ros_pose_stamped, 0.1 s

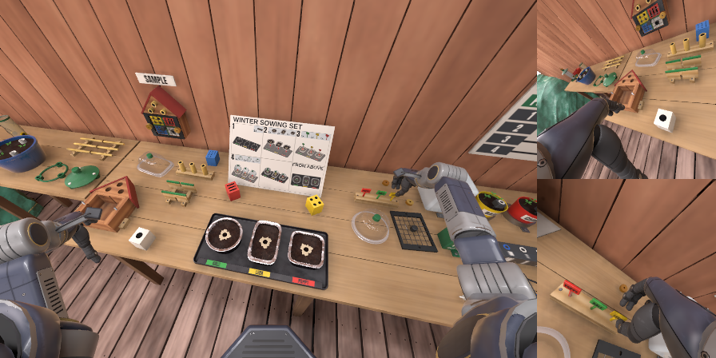R 610 -504 914, 0 0 -100, 98 -21 0, 22, tips 15 28 124, 24 65 125, 6 65 125, -10 40 66, -21 39 60. L 362 479 1013, 0 0 -100, -83 -57 0, 96, tips 15 20 119, 21 -112 121, 4 -114 121, -13 -115 117, -29 -112 97. Base. Head 0 49. Camera 112 0 1548, 66 0 -75, 0 -100 0
right_pose: {position: {x: 0.6099, y: -0.5045, z: 0.9135}, orientation: {x: -0.777, y: -0.629, z: 0.002, w: 0.001}}
right_gripper: {position: 0.0223}
right_thumb: {thumb_x: 0.0154, thumb_y: 0.0279, thumb_z: 0.1241}
right_index: {index_x: 0.0237, index_y: 0.0649, index_z: 0.1251}
right_middle: {middle_x: 0.0064, middle_y: 0.0655, middle_z: 0.1250}
right_ring: {ring_x: -0.0099, ring_y: 0.0400, ring_z: 0.0661}
right_little: {little_x: -0.0215, little_y: 0.0392, little_z: 0.0599}
left_pose: {position: {x: 0.3618, y: 0.4787, z: 1.0131}, orientation: {x: -0.885, y: 0.466, z: -0.002, w: 0.001}}
left_gripper: {position: 0.0960}
left_thumb: {thumb_x: 0.0151, thumb_y: 0.0203, thumb_z: 0.1187}
left_index: {index_x: 0.0210, index_y: -0.1124, index_z: 0.1213}
left_middle: {middle_x: 0.0043, middle_y: -0.1140, middle_z: 0.1207}
left_ring: {ring_x: -0.0126, ring_y: -0.1150, ring_z: 0.1170}
left_little: {little_x: -0.0285, little_y: -0.1121, little_z: 0.0968}
base: {forward: 0.0000, left: 0.0000, turn_left: 0.000}
head: {pan: -0.001, tilt: 0.849}

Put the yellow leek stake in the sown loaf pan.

right_pose: {position: {x: 0.6098, y: -0.5040, z: 0.8964}, orientation: {x: -0.778, y: -0.628, z: -0.001, w: -0.001}}
right_gripper: {position: 0.0225}
right_thumb: {thumb_x: 0.0152, thumb_y: 0.0277, thumb_z: 0.1241}
right_index: {index_x: 0.0237, index_y: 0.0651, index_z: 0.1251}
right_little: {little_x: -0.0212, little_y: 0.0392, little_z: 0.0600}
left_pose: {position: {x: 0.3615, y: 0.4786, z: 1.0132}, orientation: {x: -0.885, y: 0.466, z: -0.002, w: 0.001}}
left_thumb: {thumb_x: 0.0152, thumb_y: 0.0203, thumb_z: 0.1187}
left_index: {index_x: 0.0215, index_y: -0.1167, index_z: 0.1183}
left_middle: {middle_x: 0.0043, middle_y: -0.1141, middle_z: 0.1207}
left_little: {little_x: -0.0288, little_y: -0.1128, little_z: 0.0965}
base: {forward: 0.0001, left: 0.0000, turn_left: 0.000}
